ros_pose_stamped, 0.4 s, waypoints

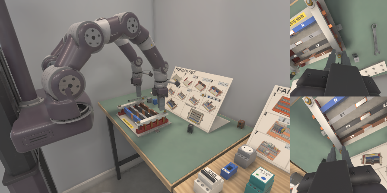R 507 -100 973, 0 0 -100, 34 94 0, 21. L 512 151 973, 0 0 -100, 59 80 0, 21. Base. Camera 33 -725 1361, 48 79 -38, 84 -53 -6
right_pose: {position: {x: 0.5074, y: -0.0995, z: 0.9728}, orientation: {x: -0.174, y: -0.985, z: -0.002, w: 0.001}}
right_gripper: {position: 0.0208}
left_pose: {position: {x: 0.5115, y: 0.1514, z: 0.9728}, orientation: {x: 0.313, y: 0.950, z: 0.001, w: 0.000}}
left_gripper: {position: 0.0209}
base: {forward: 0.0000, left: 0.0000, turn_left: 0.000}

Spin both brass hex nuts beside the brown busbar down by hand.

right_pose: {position: {x: 0.5134, y: -0.0994, z: 0.9623}, orientation: {x: -0.060, y: -0.998, z: -0.002, w: 0.001}}
left_pose: {position: {x: 0.5181, y: 0.1513, z: 0.9613}, orientation: {x: 0.195, y: 0.981, z: 0.002, w: 0.000}}
base: {forward: -0.0001, left: -0.0002, turn_left: 0.001}
